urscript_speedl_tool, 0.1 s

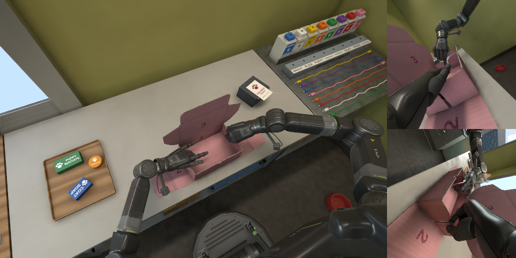R 197 802 422, -27 86 44, -87 -1 -50, 0, tips 15 41 124, 16 52 125, 6 45 63, -10 43 56, -22 42 51. L 20 845 298, 42 90 14, -74 43 -51, 0, tips 53 -104 75, 26 -139 102, 4 -61 125, -13 -61 121, -40 -122 86. Base. Camera 859, 3 87 49, 100 -4 0

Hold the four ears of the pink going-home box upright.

speedl(in_tool([0.000, 0.000, 0.000, 0.00, 0.00, 0.00]), a=5) # right
rq_move(254) # right
set_thumb([0.000, 0.000, 0.000]) # right
set_index([0.000, 0.000, 0.000]) # right
set_middle([0.000, 0.000, 0.000]) # right
set_ring([0.000, 0.000, 0.000]) # right
set_little([0.000, 0.000, 0.000]) # right
speedl(in_tool([0.003, 0.001, 0.004, 0.03, 0.10, -0.07]), a=5) # left
rq_move(255) # left
set_thumb([0.000, 0.000, 0.000]) # left
set_index([0.000, 0.000, 0.000]) # left
set_middle([0.000, 0.000, 0.000]) # left
set_ring([0.000, 0.000, 0.000]) # left
set_little([0.000, 0.000, 0.000]) # left
set_base([0.000, 0.000, 0.00])
